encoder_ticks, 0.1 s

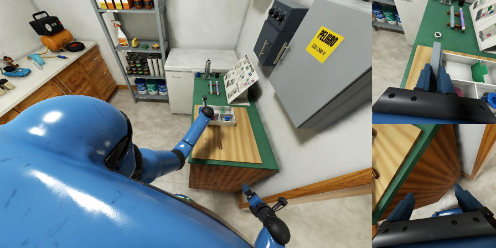R joints 4 -31 132 16 -67 -173, 375 -181 35, 58 21 -79, -12 -93 -34, 94. L joints 0 21 84 -25 -62 -148, 712 302 99, 67 38 -64, 49 -87 0, 21. Torso joints 672. Base. Camera 92 42 771, 50 35 -79, 57 -82 0
2098,1699,3549,2231,1291,84,94,2050,2293,3006,1759,1342,367,21,672,0,0,2048

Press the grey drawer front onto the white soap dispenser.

2098,1699,3549,2232,1291,84,94,2050,2290,2999,1756,1350,373,0,672,0,0,2048
